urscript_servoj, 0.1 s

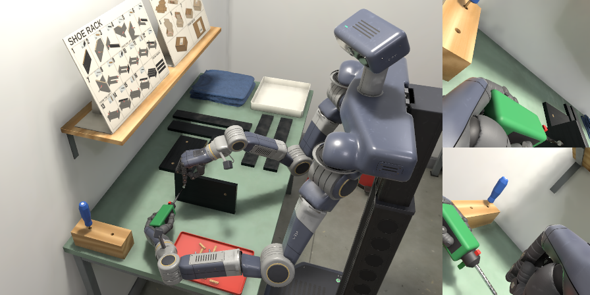R joints -30 31 -6 88 -8 -63 12, 557 103 171, 31 15 -94, 85 40 34, 0, tips 21 44 80, 18 46 124, 6 44 75, -10 40 66, -22 39 60. L joints 49 36 -41 50 103 -69 2, 583 222 102, 1 -100 -9, -96 -3 26, 35, tips 15 -23 124, 21 -73 125, 5 -74 126, -13 -67 122, -28 -69 109. Torso joints 608. Base. Camera 130 1003 1093, 24 -75 -62, -95 -31 0
servoj([-0.5300, 0.5479, -0.1089, 1.5430, -0.1390, -1.1064, 0.2113]) # right
rq_move(255) # right
set_thumb([0.021, 0.044, 0.080]) # right
set_index([0.018, 0.046, 0.124]) # right
set_middle([0.006, 0.044, 0.075]) # right
set_ring([-0.010, 0.040, 0.066]) # right
set_little([-0.022, 0.039, 0.060]) # right
servoj([0.8480, 0.6266, -0.7236, 0.8707, 1.7987, -1.1990, 0.0415]) # left
rq_move(161) # left
set_thumb([0.015, -0.023, 0.124]) # left
set_index([0.021, -0.073, 0.125]) # left
set_middle([0.005, -0.074, 0.126]) # left
set_ring([-0.013, -0.067, 0.122]) # left
set_little([-0.028, -0.069, 0.109]) # left
set_torso([0.608])
set_base([0.000, 0.000, 0.0000])

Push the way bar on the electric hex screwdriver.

servoj([-0.4634, 0.4286, -0.0901, 1.7303, -0.0855, -1.1658, 0.1270]) # right
set_thumb([0.021, 0.045, 0.081]) # right
set_index([0.017, 0.048, 0.124]) # right
set_middle([0.006, 0.044, 0.074]) # right
set_little([-0.023, 0.038, 0.059]) # right
servoj([0.8490, 0.6273, -0.7241, 0.8712, 1.7982, -1.1993, 0.0429]) # left
rq_move(201) # left
set_thumb([0.022, -0.070, 0.102]) # left
set_index([0.020, -0.043, 0.115]) # left
set_middle([0.005, -0.054, 0.119]) # left
set_base([0.000, 0.000, 0.0002])
